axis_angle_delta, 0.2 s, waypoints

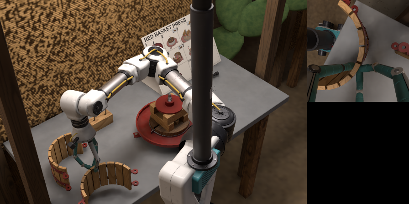R 423 16 141, -20 6 -98, 93 -29 -21, 5, tips 0 -12 199, 4 7 197, -4 7 197. Base. Camera -368 789 1422, 42 -62 -66, -84 -55 -1

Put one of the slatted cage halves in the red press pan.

position: 0.6 -1.6 1.5; rotation: 0.34 0.94 0.00 0.8; gripper: 2.9; thumb: 0.0 2.5 -1.1; index: -2.5 -1.9 -1.5; middle: 2.5 -1.9 -1.5
